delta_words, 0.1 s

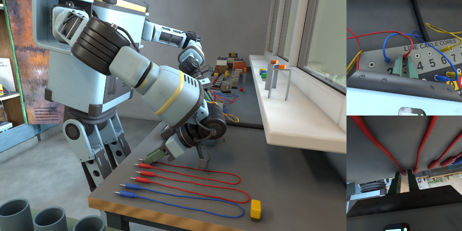R -60 332 608, -76 62 20, -26 -1 -97, 19. L 180 291 1045, 51 75 -42, -62 -1 -78, 11. Base. Camera 347, 1 32 95, 100 -2 0

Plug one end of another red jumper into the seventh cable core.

R right 1 down 3 tipaway 0 close 19 L left 1 up 1 close 11 B500500500
